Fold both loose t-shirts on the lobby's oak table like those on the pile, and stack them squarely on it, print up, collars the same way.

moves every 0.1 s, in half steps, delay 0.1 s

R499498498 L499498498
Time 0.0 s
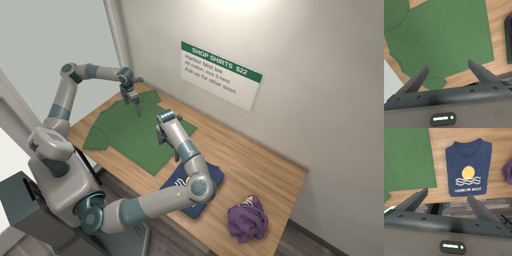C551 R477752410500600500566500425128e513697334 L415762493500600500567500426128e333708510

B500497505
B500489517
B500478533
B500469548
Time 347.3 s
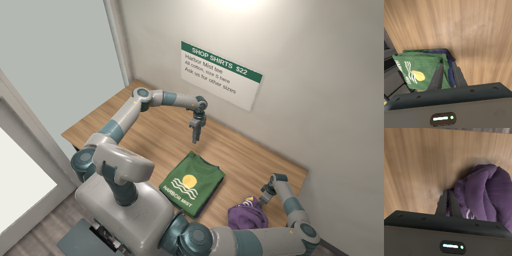C551 R610825366488598488431483430009e607722297 L515791455495594467553531579028e440702454

R492498495
hold
hold
R498490501502500499490
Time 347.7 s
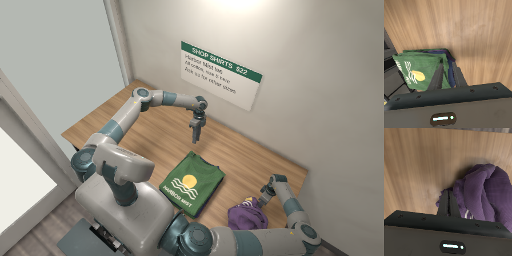C551 R609825365488598488431483430003e607722296 L515791455495594467553531579028e440702454

R500478504501500497500
R501458508503498497500e507476506
R504440509503498497500
R504422511505498496500
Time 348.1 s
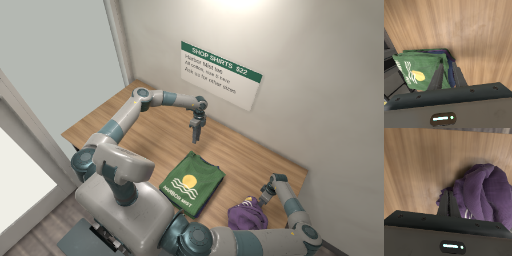C551 R609823365488599488431483430003e608720295 L515791455495594467553531579028e440702454

R505410513505498496500
R502404512504496494500
R499402509504496494500
R496398506506494493500
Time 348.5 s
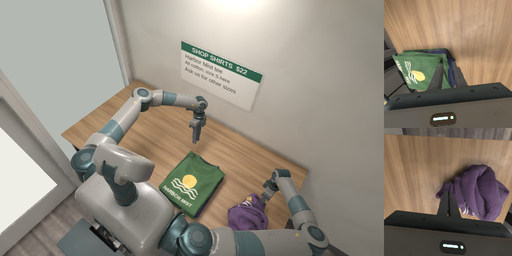C551 R610810367491599491432487428003e610713293 L515791455495594467553531579028e440701454

R493394505508494493500
R490384502508492493500
R489374500510492492500
R487366499510490492500
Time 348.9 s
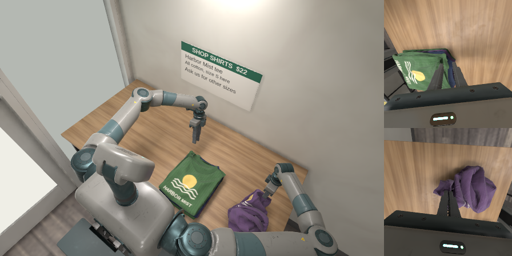C551 R610793368495600495434493426003e611706288 L515791455495594467553531579028e440701454

R485364499512490491500e505442474
R485364499510490492500 Le509496496
R483370500510490492500
R485382499510490492500
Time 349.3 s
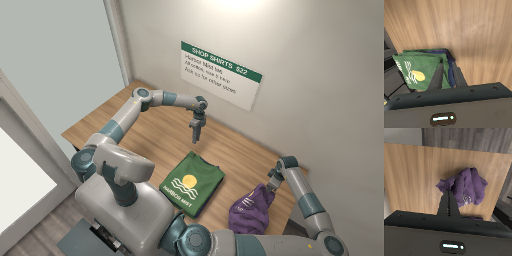C551 R608772368500600501438501422003e612697283 L515791455495594467553531579028e440701454

R487398499508490493500
R489420498507492495500
R490442497505494496500
R493464498
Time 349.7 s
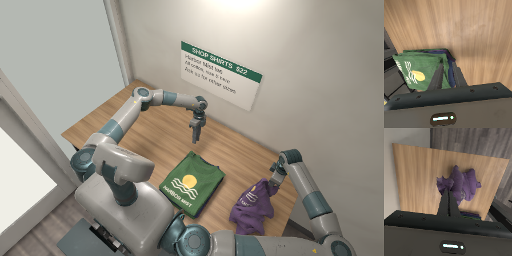C551 R606756368504600506442507419003e612690279 L515791455495594467553531579028e440700454

hold
hold
hold
hold
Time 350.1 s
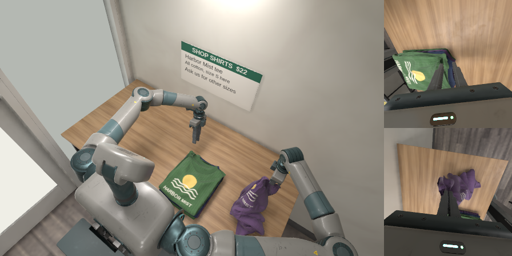C551 R606751368505600507443509418003e612689278 L515791455495594467553531579028e440700454

hold
hold
hold
hold
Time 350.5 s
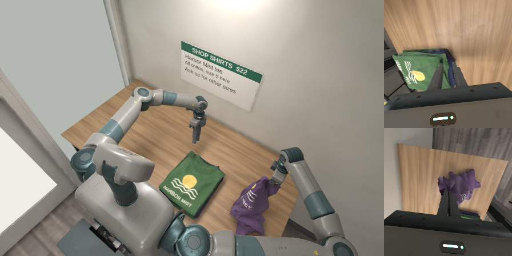C551 R606751368505600507443509418003e612689278 L515791455495594467553531579028e440700454

hold
hold
hold
hold
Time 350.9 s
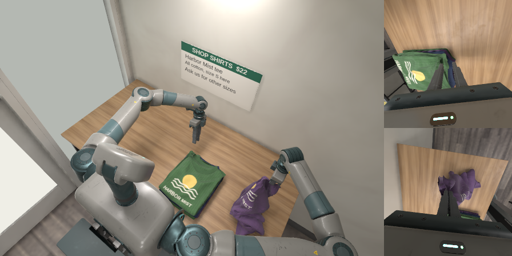C551 R606751368505600507443509418003e612689278 L515791455495594467553531579028e440700454

hold
hold
hold
hold
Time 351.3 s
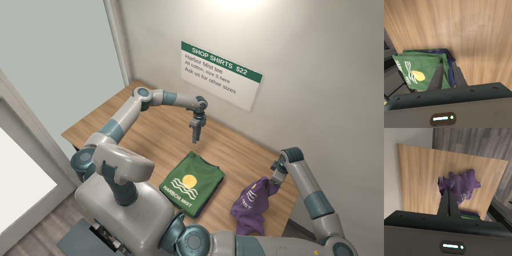C551 R606751368505600507443509418003e612689278 L515791455495594467553531579028e440700454

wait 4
R496488501502500499500 L494496500500500500504
R496476501504500499500 L492492501499498498506
R496456501505500496500 L485486501500498496500
R497438503509500495500 L481480501500496494500
R495418504512500491500 L475474501499494492500
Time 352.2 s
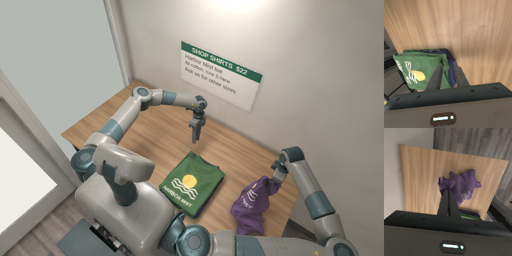C551 R606750368506599508443510418003e612688278 L514791455495594467553531579034e439700455

R496400506514500491500 L468470501498492490503
R496384506515500490500 L462464501497490486500
R497372508517500487500 L458458503496490484500
R497364508518500487500 L455452504496488484500
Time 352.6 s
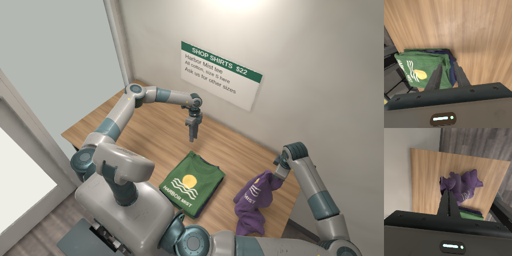C551 R606735369510598516444519419003e612684276 L510786456502594466551528581037e430697457

R497360510520500486500e494450500 L453448505496486482504
R497358510520500486500 L448446505497486482500
R497358510520500486500 L444444504497484480500
R497364510520500486500 L442440505497484480500
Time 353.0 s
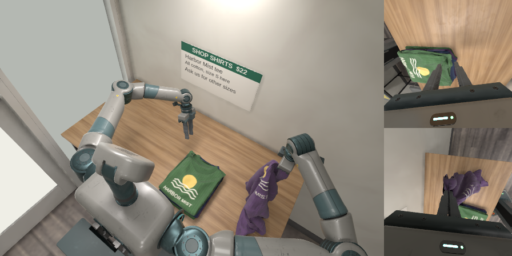C551 R606713371518595526446531422003e611677275 L503779457513593465548525584041e414694460

R495370510518500487500 L440436505498484477504
R496376512518500487500 L440436505498482477500
R497376514518500487500 L438436504498482477500
R499372515520500484500e490452514 L438434504498482477500
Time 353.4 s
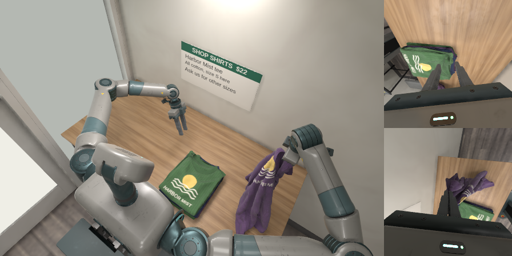C551 R606692373524590535449543426003e610670276 L494769458527590467542520588045e395692459

R500368517521498481500 L438434504498482477504
R500362522523496481500 L440434505500482477500
R500358523523496481500 L440436505500482477500e395490465
R501356525523496481500 L442438505500482478500
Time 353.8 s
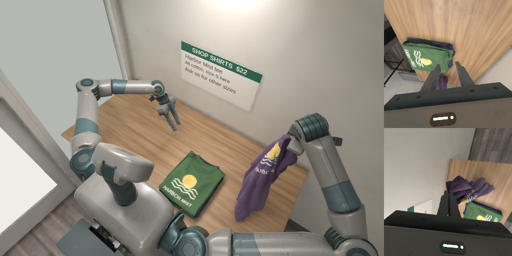C551 R606675375531584544453554430003e608662278 L486760459540586469536516592049e375690455

R502356527522496479500 L444438504500482478503
R502358527522494479500 L446440503501482480500
R502362527522494479500 L448444503501484480500
R501368525522494479500e481452522 L452448503500484483500
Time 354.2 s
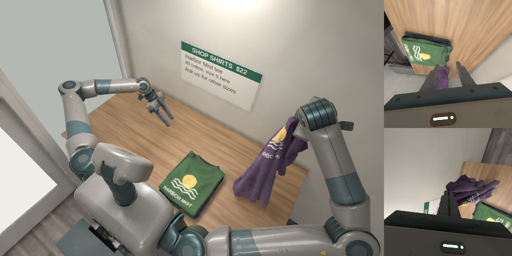C551 R606652380538575554461566436003e606654283 L477751460553581475528511595052e358689449

R503374525523494481500 L454452502500486483504
R502384523521494481500 L460456502501486485500
R501394521518494485500 L464462501501488487500
R500408517516494485500 L470466501502490489500
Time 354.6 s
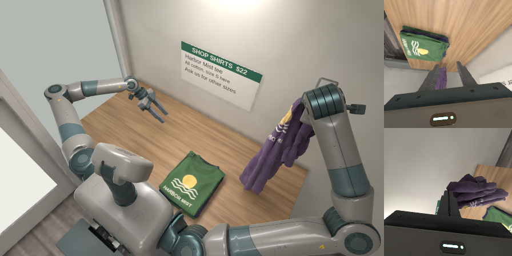C551 R607629385543563565472578444003e603646286 L468742461563575481520508598056e346689442

R501424515513496489500 L475472501501492491504
R502442510512498491500 L483478500502494493500
R502460506508498493500 L487484499500496496500
R501476502
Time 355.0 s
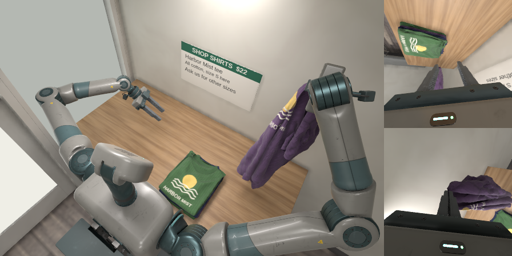C551 R607616388546555570478583449003e600642289 L464737461568571485515506599060e340689437

hold
hold
hold
hold
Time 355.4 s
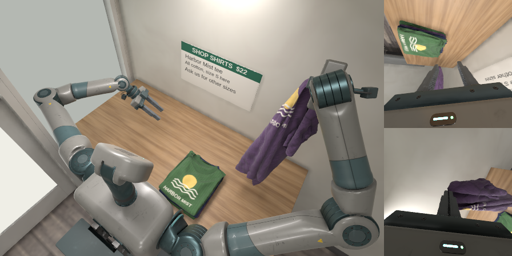C551 R607614389546553571480584450003e600641289 L463736461569571485515506599060e339689436

hold
hold
R500498494
L500498496
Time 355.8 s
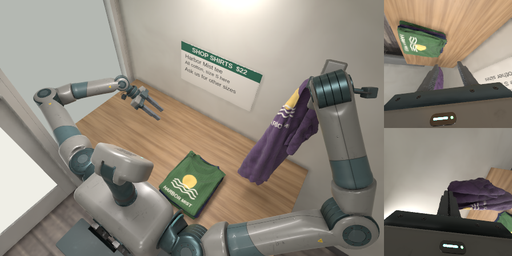C551 R607614389546553571480584450003e600641289 L463736461569571485515506599060e339689436

hold
R500498494
hold
hold
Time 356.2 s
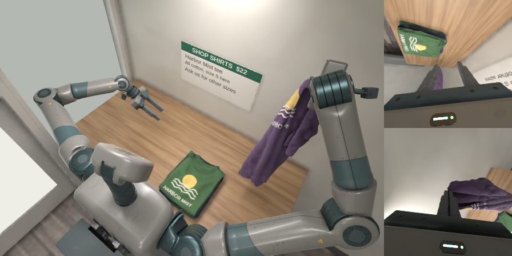C551 R607614388546553571480584450003e600641289 L463736461569571485515506599060e339689436

hold
hold
hold
hold
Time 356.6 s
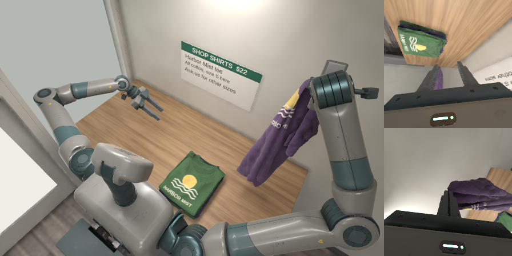C551 R607614388546553571480584450003e600641289 L463736461569571485515506599060e339689436

hold
hold
hold
hold
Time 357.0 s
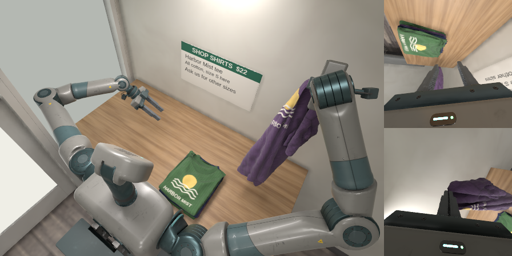C551 R607614388546553571480584450003e600641289 L463736461569571485515506599060e339689436

hold
hold
hold
hold
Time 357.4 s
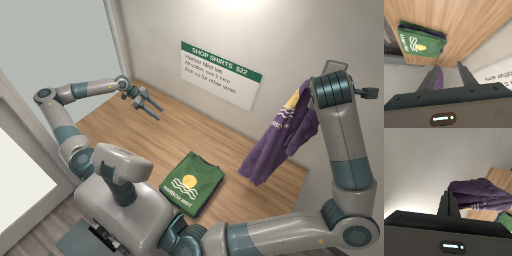C551 R607614388546553571480584450003e600641289 L463736461569571485515506599060e339689436

hold
hold
hold
hold
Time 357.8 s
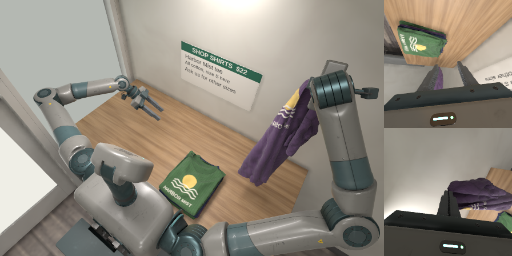C551 R607614388546553571480584450003e600641289 L463736461569571485515506599060e339689436

hold
hold
hold
hold
hold
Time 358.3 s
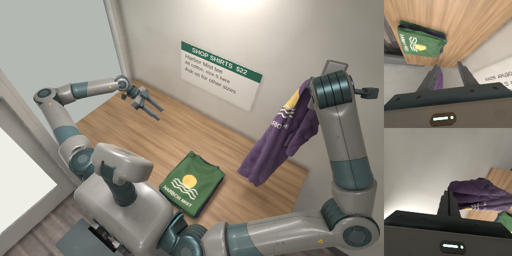C551 R607614388546553571480584450003e600641289 L463736461569571485515506599060e339689436

hold
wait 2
R499496496 L499496498
R499486496e500488500 L499486498e503486503
R499470496e500470500 L499468498e503468503
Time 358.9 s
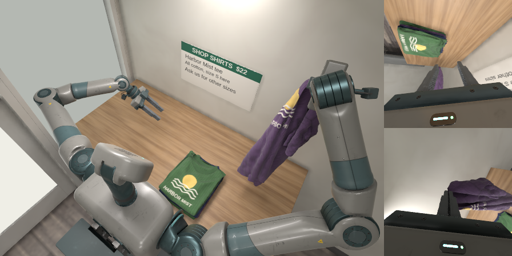C551 R607614388546553571480584450003e600641289 L463736461569571485515506599060e339689436

R499450496e500454500 L499450498e503452503
R498440494e499444503 L499440496e503444503
R498438494e499444503 L499440496e503442503
R499448496e503450501 L499450496e503448503
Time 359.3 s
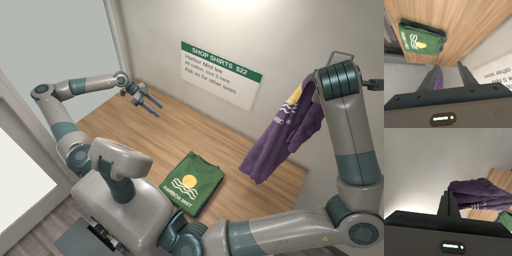C551 R607607388546553571480584450003e600635288 L463729461569571485515506599060e339683436

R499466496 L501468497e503464503
hold
L501494497
hold
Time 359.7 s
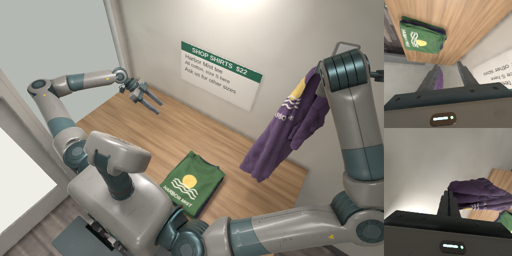C551 R607602388546553571480584450003e600629288 L463724461569571485515506599060e339676436

hold
hold
hold
hold
hold
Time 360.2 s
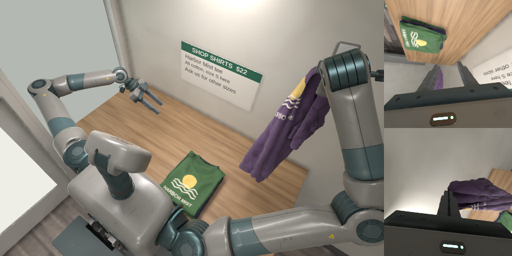C551 R607601388546553571480584450003e600629288 L463724461569571485515506599060e339676436

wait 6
R496498501
R490498508499498498500
R481496522499496496500
R470496535498492494500
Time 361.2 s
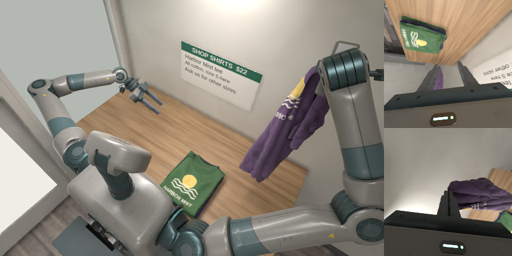C551 R607601389546553571481584450003e600628289 L463724461569571485515506599060e339676436

R460494547498490494500
R451494557495488493500
R440494568495486491500
R435494576494484489500
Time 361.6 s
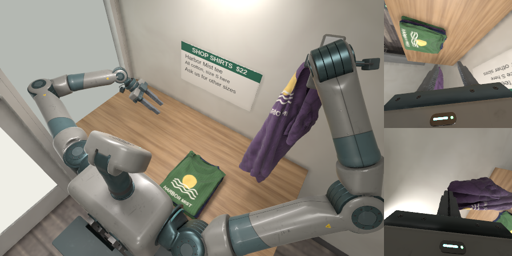C551 R600601397544553572486584447003e598626294 L463724461569571485515506599060e339676436

R427496583493482488500
R424496587493482488500
R418496589495480487500
R414494588495480487500
